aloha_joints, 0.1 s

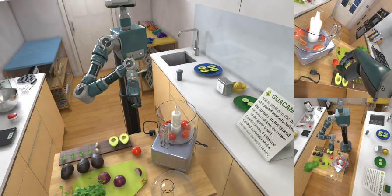R joints 39 45 -43 136 26 -116 79, 442 -163 257, 2 0 -100, 90 -44 1, 13, tips 15 34 123, 23 62 125, 6 63 125, -10 42 56, -22 42 51. Torso joints 908. Base. Camera 1235 -527 886, -73 39 -56, 51 86 -7
[0.679, 0.781, -0.753, 2.379, 0.460, -2.017, 1.375, 0.14, 0.015, 0.034, 0.123, 0.023, 0.062, 0.125, 0.006, 0.063, 0.125, -0.010, 0.042, 0.056, -0.022, 0.042, 0.051, 0.908, 0.000, 0.000, 0.000]

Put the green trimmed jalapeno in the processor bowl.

[0.987, 0.817, -1.054, 2.345, 0.642, -2.018, 1.655, 0.00, 0.016, 0.043, 0.120, 0.023, 0.057, 0.124, 0.006, 0.057, 0.123, -0.010, 0.042, 0.056, -0.021, 0.041, 0.051, 0.909, 0.000, 0.000, 0.000]
